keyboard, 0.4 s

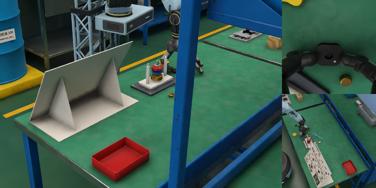R 197 781 1715, 3 100 2, 100 -3 3, 36, tips 0 -31 158, 30 126 155, 0 28 160, -30 117 164. Base. Camera 1640, 1 47 88, 100 -2 0

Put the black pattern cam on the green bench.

> z2 thumb 0 -10 4 middle 0 15 6 ring 0 -1 2
